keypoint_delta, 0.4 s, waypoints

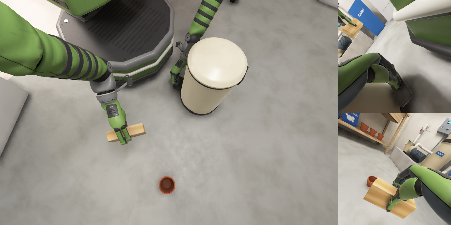R -151 618 129, 7 96 -27, 26 -28 -93, 38, tips 14 12 148, 23 65 144, 6 65 144. L 75 853 492, 12 97 -21, 69 7 72, 0, tips 14 -34 146, 23 -44 143, 6 -45 144. Camera 913, 2 95 32, 100 -3 0

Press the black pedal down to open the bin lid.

R583445541512495490530504529t503531499i497473488m500484493 L500525500504500503498500496t503468494i495517491m499509494
